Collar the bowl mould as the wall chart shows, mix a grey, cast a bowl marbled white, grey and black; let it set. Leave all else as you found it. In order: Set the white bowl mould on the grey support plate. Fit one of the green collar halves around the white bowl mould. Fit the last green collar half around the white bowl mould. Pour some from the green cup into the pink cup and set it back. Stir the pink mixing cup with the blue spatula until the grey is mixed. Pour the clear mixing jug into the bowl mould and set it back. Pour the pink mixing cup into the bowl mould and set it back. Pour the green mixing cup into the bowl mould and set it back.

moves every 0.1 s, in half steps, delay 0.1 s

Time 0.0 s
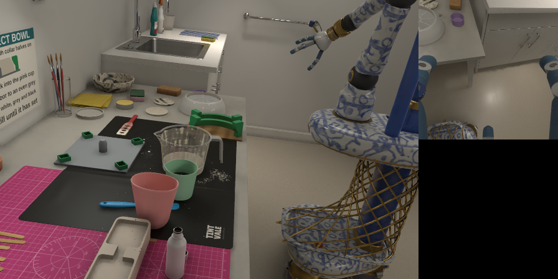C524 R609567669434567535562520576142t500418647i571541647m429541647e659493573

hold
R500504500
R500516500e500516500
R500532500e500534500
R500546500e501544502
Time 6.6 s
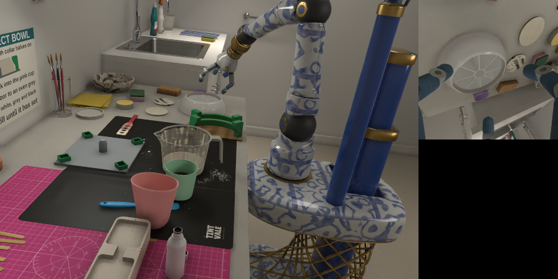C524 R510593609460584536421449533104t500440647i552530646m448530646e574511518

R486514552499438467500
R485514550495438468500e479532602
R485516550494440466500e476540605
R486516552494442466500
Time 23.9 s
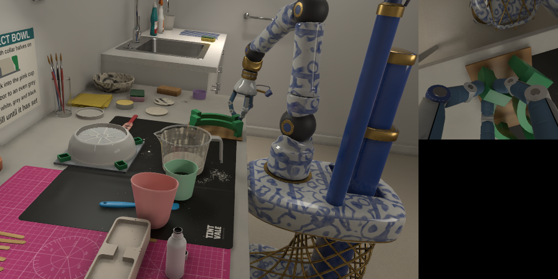C524 R539617578489599491426486435016t500486644i515507645m485507645e573512521

hold
R500476500498500507500m524489485
R500450500498500513500
R494432495497500518500
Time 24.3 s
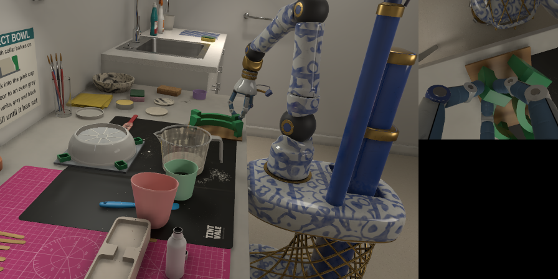C524 R539616578488599490426485435016t500486644i514507644m484507645e574511520

R485426490495500518500t500515492i476489484m526488482
R458434477496500516500t500514492i473487481m530487479
R431450462497500511500t500514492i469486477m533486475
R410468447t500515491i468485475m535486472
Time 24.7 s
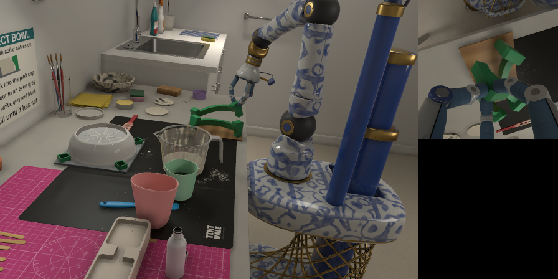C524 R535602576477597488428475435012t500491642i514507644m484506645e579511514

R400478442
R395484439499502502500t500514492
R395488441i467486474m535487472
R395490439
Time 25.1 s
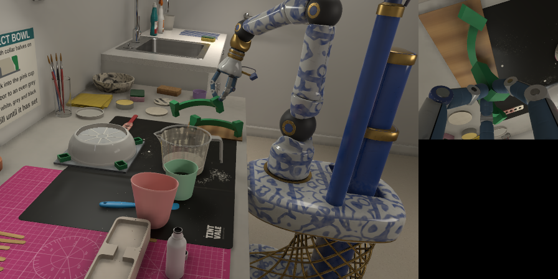C524 R515596564475596488428473436012t500491642i514507644m485506645e579511512

R395490439
R395490441t500513492m536488471
R395492441
R398496442t500512493i466486473m537488471
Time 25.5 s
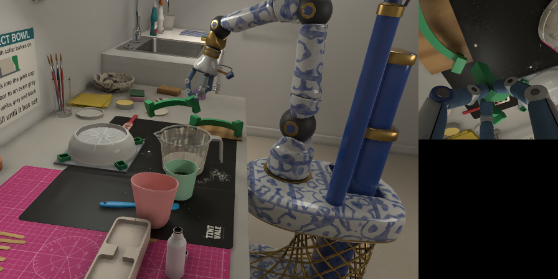C524 R493594551475596488428473436011t500492641i514507644m485506645e572511515

R395498441
R398498442
R400500443t500511494i465486472m537488470
R405502446501502504500e439518518
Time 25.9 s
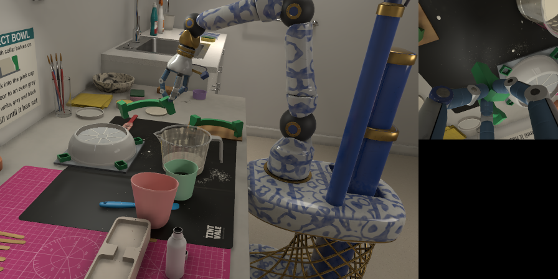C524 R472593539475596488428473436011t500492641i514507644m485506645e561513519

R412506448t500510494i465486471m538488469
R431520462
R448538471499500502500
R471552486t500509495m539488468
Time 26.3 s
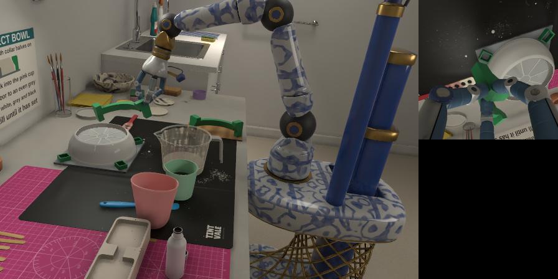C524 R454595528475596488427473437011t500492642i514507644m485506645e548517522

R488556495
R498552499t500509496i464486470m539489468
R500538500
R500520500
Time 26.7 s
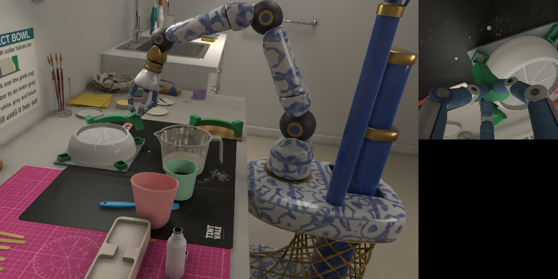C524 R450606526474596488427473437012t500491642i514507644m485506645e542520523

Rt500508496i464486469m538490470
hold
hold
R501486502
